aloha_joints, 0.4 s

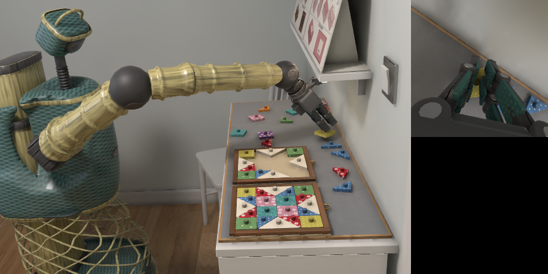R joints 126 27 52 77 -65 -44 18, 998 -108 67, 56 25 -79, 42 -91 0, 12. Torso joints 349. Base. Camera 905 -1588 629, -19 91 -37, 98 17 -9
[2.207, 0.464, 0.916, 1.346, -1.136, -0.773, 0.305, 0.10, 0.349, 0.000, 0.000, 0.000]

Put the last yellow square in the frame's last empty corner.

[2.315, 0.510, 0.816, 1.421, -1.192, -0.785, 0.501, 0.00, 0.348, 0.000, 0.000, 0.000]
